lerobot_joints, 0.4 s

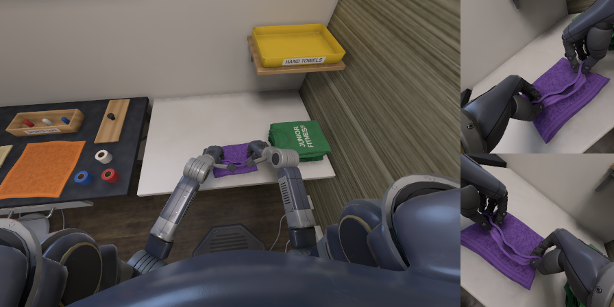R joints 6 -6 -6 101 18 -56 -14, 447 -136 847, 5 17 -98, 98 20 9, 1, tips 16 36 125, 22 52 126, 9 53 126, -13 47 122, -28 49 109. L joints 11 0 -40 96 -6 -52 22, 442 -1 845, 7 -17 -98, -97 21 -10, 1, tips 17 -40 124, 22 -58 126, 6 -55 126, -13 -49 122, -27 -50 109. Torso joints 666. Base. Head -6 60. Camera 98 -7 1510, 50 -5 -87, -11 -99 0
{"right_j1.pos": 5.6, "right_j2.pos": -5.7, "right_j3.pos": -5.6, "right_j4.pos": 101.4, "right_j5.pos": 17.5, "right_j6.pos": -56.4, "right_j7.pos": -14.0, "right_grip.pos": 1, "right_thumb_x.pos": 15.6, "right_thumb_y.pos": 35.8, "right_thumb_z.pos": 125.2, "right_index_x.pos": 21.7, "right_index_y.pos": 51.7, "right_index_z.pos": 126.1, "right_middle_x.pos": 8.7, "right_middle_y.pos": 52.6, "right_middle_z.pos": 126.5, "right_ring_x.pos": -13.0, "right_ring_y.pos": 47.1, "right_ring_z.pos": 121.6, "right_little_x.pos": -28.0, "right_little_y.pos": 49.0, "right_little_z.pos": 109.1, "left_j1.pos": 10.6, "left_j2.pos": -0.3, "left_j3.pos": -40.2, "left_j4.pos": 95.6, "left_j5.pos": -6.5, "left_j6.pos": -52.0, "left_j7.pos": 22.0, "left_grip.pos": 1, "left_thumb_x.pos": 17.4, "left_thumb_y.pos": -40.2, "left_thumb_z.pos": 123.5, "left_index_x.pos": 21.6, "left_index_y.pos": -57.9, "left_index_z.pos": 126.1, "left_middle_x.pos": 6.1, "left_middle_y.pos": -55.2, "left_middle_z.pos": 125.8, "left_ring_x.pos": -12.7, "left_ring_y.pos": -49.1, "left_ring_z.pos": 121.9, "left_little_x.pos": -27.2, "left_little_y.pos": -50.4, "left_little_z.pos": 109.5, "t1.pos": 666.2, "forward.pos": 0.0, "left.pos": 0.0, "turn_left.pos": 0.0, "pan.pos": -6.1, "tilt.pos": 60.0}

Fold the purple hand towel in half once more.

{"right_j1.pos": 5.8, "right_j2.pos": -7.3, "right_j3.pos": -5.2, "right_j4.pos": 102.7, "right_j5.pos": 18.9, "right_j6.pos": -53.5, "right_j7.pos": -15.8, "right_grip.pos": 0, "right_thumb_x.pos": 22.3, "right_thumb_y.pos": 83.3, "right_thumb_z.pos": 96.8, "right_index_x.pos": 17.7, "right_index_y.pos": 24.6, "right_index_z.pos": 111.7, "right_middle_x.pos": 4.7, "right_middle_y.pos": 37.8, "right_middle_z.pos": 118.3, "right_ring_x.pos": -13.0, "right_ring_y.pos": 47.7, "right_ring_z.pos": 121.4, "right_little_x.pos": -27.9, "right_little_y.pos": 49.0, "right_little_z.pos": 109.1, "left_j1.pos": 10.6, "left_j2.pos": -1.3, "left_j3.pos": -40.0, "left_j4.pos": 96.9, "left_j5.pos": -7.7, "left_j6.pos": -50.5, "left_j7.pos": 21.7, "left_grip.pos": 0, "left_thumb_x.pos": 21.5, "left_thumb_y.pos": -81.1, "left_thumb_z.pos": 98.3, "left_index_x.pos": 19.2, "left_index_y.pos": -31.2, "left_index_z.pos": 113.2, "left_middle_x.pos": 4.8, "left_middle_y.pos": -41.6, "left_middle_z.pos": 118.9, "left_ring_x.pos": -12.7, "left_ring_y.pos": -48.8, "left_ring_z.pos": 121.8, "left_little_x.pos": -27.1, "left_little_y.pos": -50.8, "left_little_z.pos": 109.5, "t1.pos": 666.2, "forward.pos": 0.2, "left.pos": 0.1, "turn_left.pos": 0.0, "pan.pos": -6.1, "tilt.pos": 60.0}
